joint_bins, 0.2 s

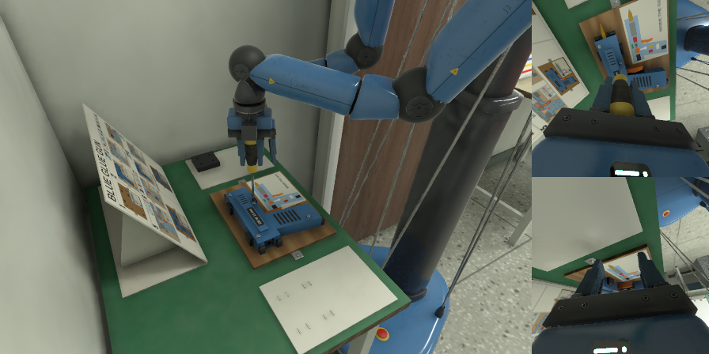R joints 28 -6 82 28 -87 -112, 366 -247 827, 9 49 -87, -98 18 0, 60. L joints -38 20 81 0 -101 106, 455 -81 968, 0 0 -100, -93 37 0, 30. Torso joints 832. Base. Camera 660 542 1432, -28 -73 -62, -93 37 -1

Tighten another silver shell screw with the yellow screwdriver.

128 128 128 128 128 128 163 128 128 125 128 131 153 0 128 128 128 128
